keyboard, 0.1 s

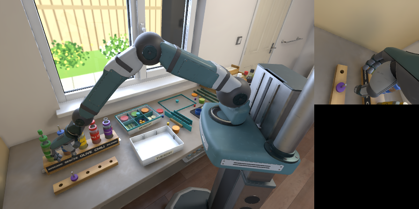R -388 572 470, 0 100 0, -100 0 -6, 44, tips 15 17 125, 21 76 126, 4 77 125. Base. Camera 1518, 1 53 85, 100 -2 0

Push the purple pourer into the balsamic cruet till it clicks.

> d1 f17 s1 x1
